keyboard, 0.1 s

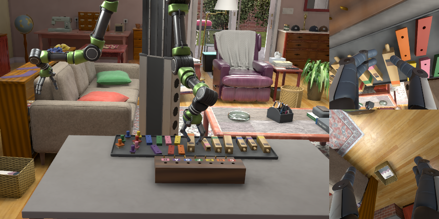R -729 607 2234, 0 100 0, -53 0 -85, 126, tips 0 -75 146, 12 74 147, -12 74 147. L 154 650 1572, 9 99 7, -92 6 39, 29, tips 0 22 144, 12 -24 146, -12 -24 146. Base. Camera 722, 1 31 95, 100 -3 0

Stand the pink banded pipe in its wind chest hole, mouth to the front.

L> d10 w16 i1 q6 j1 x3 thumb 0 11 5 index 0 -8 3 middle 0 -8 3
